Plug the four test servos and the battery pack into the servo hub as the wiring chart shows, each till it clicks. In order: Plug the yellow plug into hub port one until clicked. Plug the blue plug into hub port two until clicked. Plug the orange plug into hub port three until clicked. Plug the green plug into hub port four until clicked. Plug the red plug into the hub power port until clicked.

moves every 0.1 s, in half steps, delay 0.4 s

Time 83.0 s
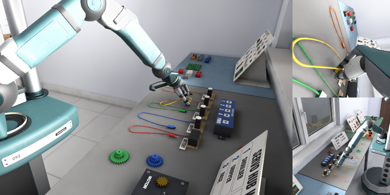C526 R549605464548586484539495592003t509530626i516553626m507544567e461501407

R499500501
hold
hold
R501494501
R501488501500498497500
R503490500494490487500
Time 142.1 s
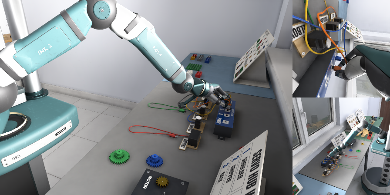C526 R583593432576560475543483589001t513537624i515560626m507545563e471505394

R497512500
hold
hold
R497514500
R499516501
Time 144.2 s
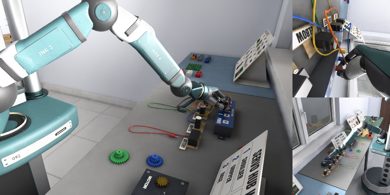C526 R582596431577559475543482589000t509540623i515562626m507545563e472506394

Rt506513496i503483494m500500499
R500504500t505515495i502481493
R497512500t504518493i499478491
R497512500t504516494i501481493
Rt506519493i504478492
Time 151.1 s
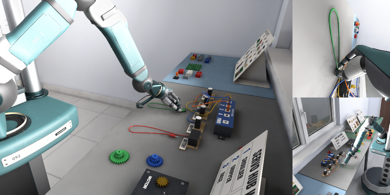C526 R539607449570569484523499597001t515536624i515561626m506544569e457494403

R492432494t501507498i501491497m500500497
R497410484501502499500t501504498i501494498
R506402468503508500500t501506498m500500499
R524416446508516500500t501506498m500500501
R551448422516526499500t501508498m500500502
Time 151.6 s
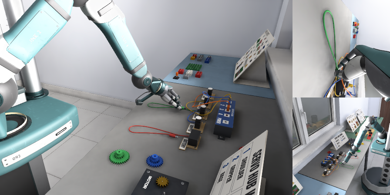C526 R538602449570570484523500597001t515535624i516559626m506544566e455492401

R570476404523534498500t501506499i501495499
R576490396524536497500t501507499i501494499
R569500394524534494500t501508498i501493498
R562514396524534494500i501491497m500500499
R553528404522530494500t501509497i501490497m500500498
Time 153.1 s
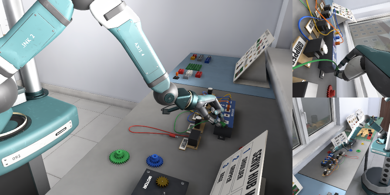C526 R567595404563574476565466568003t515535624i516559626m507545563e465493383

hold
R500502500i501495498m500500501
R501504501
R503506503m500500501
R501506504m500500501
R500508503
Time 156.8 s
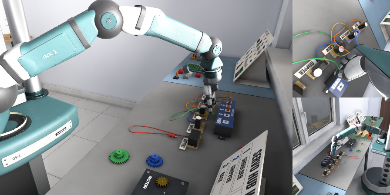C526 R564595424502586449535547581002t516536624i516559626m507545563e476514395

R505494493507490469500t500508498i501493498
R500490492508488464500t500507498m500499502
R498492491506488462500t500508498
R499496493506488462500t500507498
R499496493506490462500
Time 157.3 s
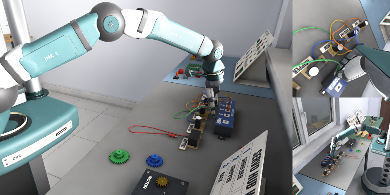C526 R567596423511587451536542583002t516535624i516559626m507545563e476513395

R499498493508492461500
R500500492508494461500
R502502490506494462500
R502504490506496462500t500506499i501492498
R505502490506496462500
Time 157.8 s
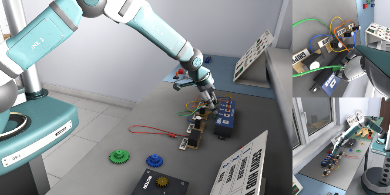C526 R568594422545580460539523589002t515535624i516560626m507544565e466497391

R505504490506498468500t500507498i501491497
R505504493502498479500t501510497i502489497m500501499
R504500496501498489500t501511496i502488496
R506484500t501510497i502490497m500501498
R511472503500500500500t500507498i501492498m500500499
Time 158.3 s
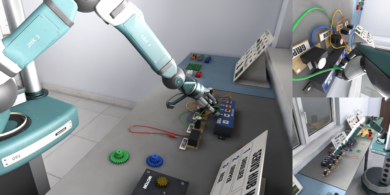C526 R569594419572561467540504592002t515535625i516559626m507544565e464494389

R533478510501502501500t500508498
R552492515501502504500t500507498m500499501
R542504516
R518506514t501508498
hold
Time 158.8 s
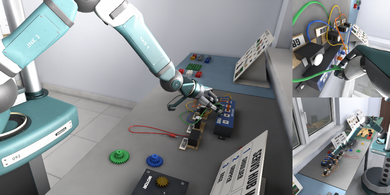C526 R572590420576556467539500592002t515535624i516559626m507545563e464494389

hold
R499500501m499500501
R500500503500500500500
hold
hold
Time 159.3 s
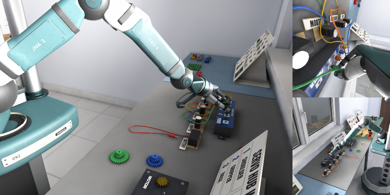C526 R579591422575558467540500592002t515535625i516559626m507544564e468499390

R503502497502500490500
R506506495505500482500
hold
R501502499502500496500
hold
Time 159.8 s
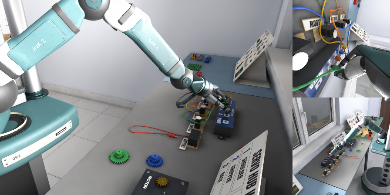C526 R579591423576557468539500592002t515535625i516559626m506544565e468499391

hold
hold
hold
hold
R500502500
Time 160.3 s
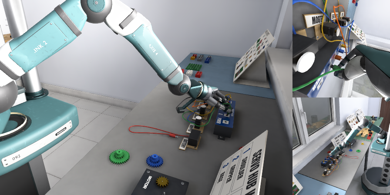C526 R580591422580552469540495592002t515535625i516559626m506544565e469501391

R500504500
R500504500
R497504500
R494506500
R494508500t501508498i501491497
R494510500t502509497i502489496m500500499
R494510500t502511497i502488496m500501499
Rt502512497i502486496m500501498
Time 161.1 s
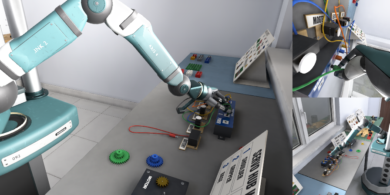C526 R580592422580552469539494592002t514535625i516559626m506544565e469501391

Rt503513496i503485495
R499508499t504514495i503483494
hold
hold
R499504499
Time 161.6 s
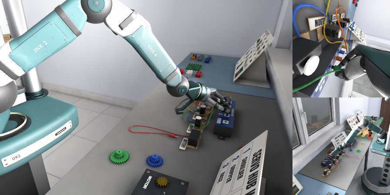C526 R579592423580551469539494592001t513536624i515560626m506545564e469501391

R499500499
R500498500
R500494500
Rt502512496i502486495
Rt501509498i501490497
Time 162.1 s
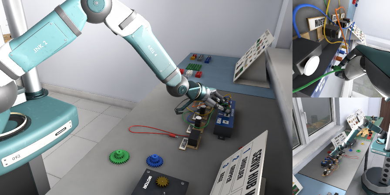C526 R579592423580552469539494592001t513536624i515560626m506545563e469501391

Rt501507498i501491497
Rm500499501
Rm500499502
hold
hold
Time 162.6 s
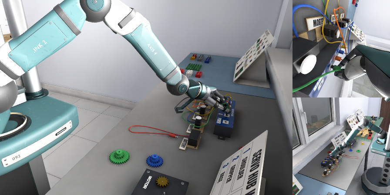C526 R579592423580552469539495592002t514535624i516559626m506545563e469500391

R500500500
hold
R501502501
R500504500
R500504500
R499504499
R497506500
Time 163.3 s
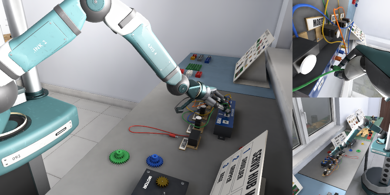C526 R579592423580552469539495592002t514534625i516559626m506544565e469500391

R496508498
R496508498t502510498i502490497
R497508497t502511497i502489496m500501499
Rt502512497i502487496
Rt503513496i502486495m500501498
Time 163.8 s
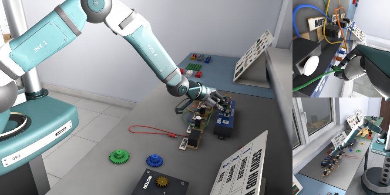C526 R579593423580552469539494592002t514535624i516559626m506544565e469501391

Rt503514496i503484495
Rt503514495
Rt503516494i503481493
R497510497t504517494i503480493
R497514497t504517494i504479492
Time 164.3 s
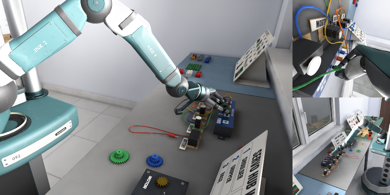C526 R578593422580552469539494592001t513536624i515560626m506545563e469501391

Ri504479492
R497512497t504517494
hold
hold
R497516494t505520493i503475490
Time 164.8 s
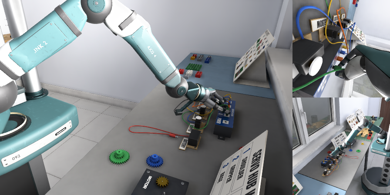C526 R578593422580551469539494592000t513537624i517560627m506545563e469501391

R496520490t505526489i504469486
R496522490t506527488i505468485
R496524490
Rt507526488
Ri506466484
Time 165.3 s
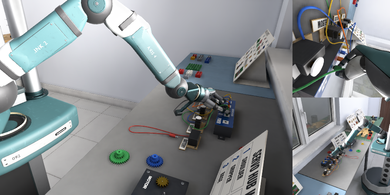C526 R578594422580551469539494592000t512538624i515560626m506545563e469501391

hold
hold
hold
R496522490
R496524490498502504500
hold
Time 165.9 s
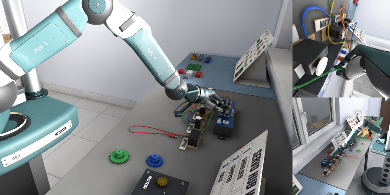C526 R578594422580551469539493592000t511540623i515562627m506545563e470502391

hold
hold
hold
hold
R499506499498500504500
R501498504
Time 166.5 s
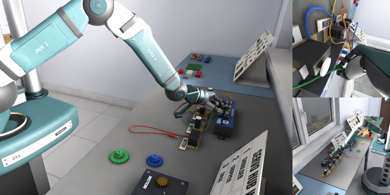C526 R578595421580551469540493592000t511541623i515563627m506545563e470502391

R501494504
R501494504499498501500
hold
Rt506524490i505470486
R499504499500500500500t505527488i505467484
R497510497
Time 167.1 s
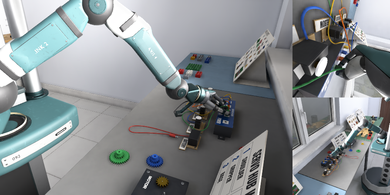C526 R578595422579552469540494592000t512539623i516561627m506545563e470502391

Rt505525490i505470487
Rt506521492i504474489
Rt507523490i505471487
Rt507526488i505468485
Rt507527488
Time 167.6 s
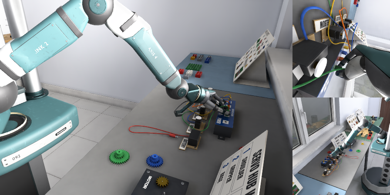C526 R578595422580552469539494592000t511538624i516560627m506545563e470502391

R499502499t506520492i504475489m500500502
R500498500t505505498i501489496m500499504
R499498501t504495500i499500498m500497508
Rt503494501i497502499m500499509
Rt503494501i498502499m500498505
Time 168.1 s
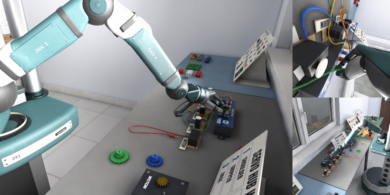C526 R578595422580552469539494592000t511538624i516560627m506545563e470502391

Rm500500502
Rt500499500m500500502
R500498500t499500500
R500490500
R499478499m500501501
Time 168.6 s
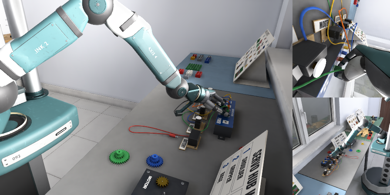C526 R578595422579552469539495592005t515533624i516562626m506543572e470502391

R492454500
R479436500
R444448486501500507500
R408470467502504511500
R390486456502504514500
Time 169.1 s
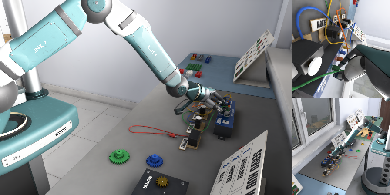C526 R578592422580552469539495592007t515531625i515563625m506543574e469500391

R385498453503506516500
R384502452503506519500
R386504452502506517500
R395518455502506514500
R409536461502506514500
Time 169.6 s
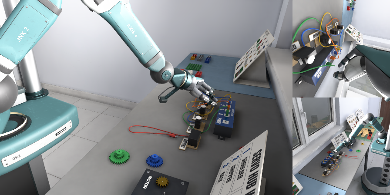C526 R560582417576558469541496591007t515531625i515563625m506544574e454485386

R440556473
R467570484
R483568491500502503500
R489552494
R493528495
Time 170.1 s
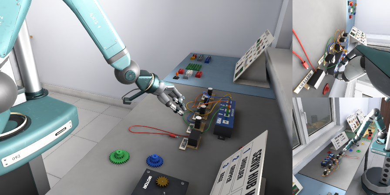C526 R530586406565568467545499589007t515531625i515563625m506544574e438474380

R499510499
hold
hold
R497508500t500504499i500497499
R496516498t501508498i501494498m500500497
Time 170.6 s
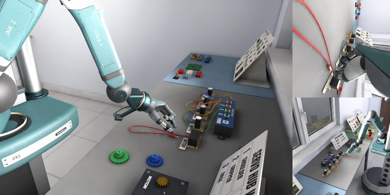C526 R525600403564570467546500589007t515531625i515563625m506544574e448480383

R496520498t500503499i500498499m500500499
R497518500t501505499i501497499m500500499
R497516500t501506498i501495499m500500497
R499514499t501509497i501492498
R499512496t501506498m500500497
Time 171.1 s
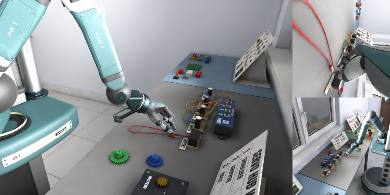C526 R524602403564570467546500589003t515534624i516560625m506544574e449481383

R497512494t499491502i499507502m500500502
R497514494t499489503i498508503m500500502
R499514496t500488503i499508503m500500502
R501508499t500496501m500500502
hold
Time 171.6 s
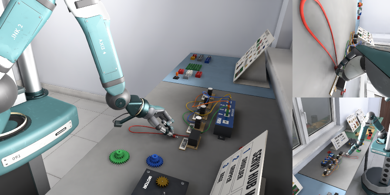C526 R524606403564569467547500589000t516541622i516555623m507544570e453483384

Rt501502500m500500502
hold
Rt501507500i501496500
Ri501495500
Rt501506500i501494500
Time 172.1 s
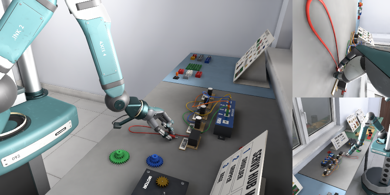C526 R524607402564569467547499588007t515531624i515561626m507544573e454484385

Rt500506500i501493500
Rt501504498i501495498
Rt501508497i502491496m500500498
Rt502511496i502488495m500500497
hold
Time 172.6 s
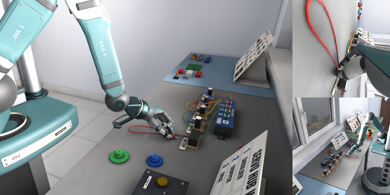C526 R524607403564569467547499588001t515536625i516559626m507544574e454484385

Rm500500497
Rt501509497m500500497
Rm500500497
hold
Rm500500497
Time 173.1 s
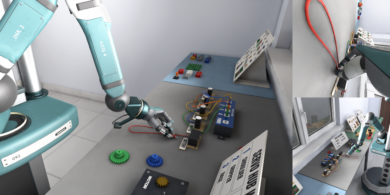C526 R524607403564569467547499589000t515538624i516558626m507544572e454484385

R499506496
R499498496
R502482496m500500497
R507450496t501507498i502489496
R514426498500502500500t501505499i501493498
R531416496506506497500t501504499i501494498
R552422498511512498500m500500501
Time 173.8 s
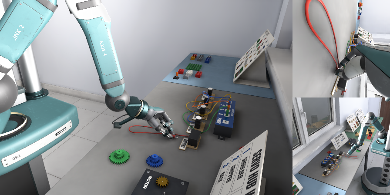C526 R524607403564569467547500588000t515538624i516558626m507544566e453484385

R579450498522518494500m500500502
R599480499530524492500i501495498
R610498500534524490500t501506498i501494498
R609504501535522488500t501507498i501493498
R593512502530518489500t501508497i501492497m500500499
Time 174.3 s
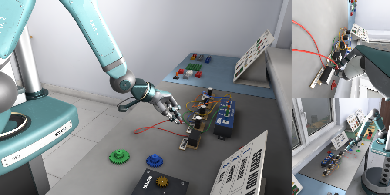C526 R531589402563570466551496586000t515536625i516557626m507544564e441476380

R573520504525512491500t501509497i501491497m500501498
R549528507513506494500t501510497i502490497
R529532509504502496500t501511497i502489497m500501498
R518528508t501509497i502491497
R511520506501500499500t501506498i501494498
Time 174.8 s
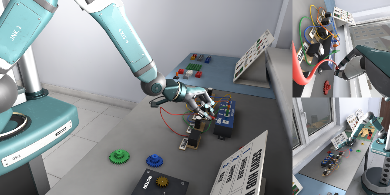C526 R558587403562574475565468569000t515536624i516557626m507544566e456485381

R506512503t500505499i500495498m500499501
R501504501t501505499m500499502
Rm500499503
hold
hold
